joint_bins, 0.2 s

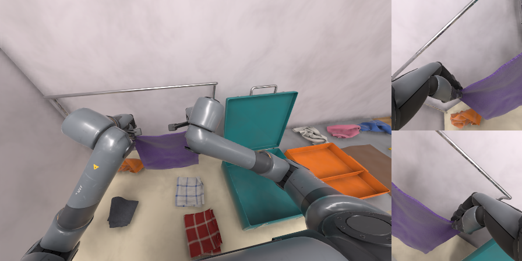R joints 36 34 -42 133 13 -104 61, 513 -66 310, 17 0 -99, 99 1 17, 0, tips 15 40 124, 24 52 125, 6 52 126, -13 48 121. L joints 19 28 -22 138 9 -102 39, 511 164 310, 18 0 -98, -98 -1 -18, 0, tips 16 -39 125, 24 -52 125, 6 -51 125, -13 -48 121. Torso joints 724. Base. Head -10 45. Camera 130 -14 682, 70 -12 -71, -17 -98 0

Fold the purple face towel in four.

128 128 128 128 128 128 128 0 128 128 128 128 128 128 128 128 128 128 128 128 128 128 128 128 128 128 128 0 128 128 128 128 128 128 128 128 128 128 128 128 128 128 128 128 128 128
